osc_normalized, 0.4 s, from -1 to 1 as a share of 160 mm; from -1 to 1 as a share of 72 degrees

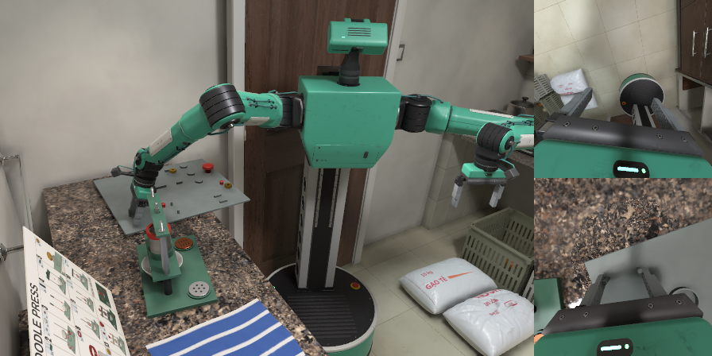R 273 -731 35, 12 -32 -94, -93 -36 0, 67. L 448 316 188, 0 0 -100, 0 -100 0, 110. Base. Camera 1448 -392 814, -88 7 -47, 7 100 3

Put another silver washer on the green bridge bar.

[-0.060, 0.170, -0.011, -0.001, 0.000, -0.013, -0.05, 0.000, 0.002, -0.001, 0.000, 0.000, 0.000, -1.00, 0.000, 0.000, 0.000]
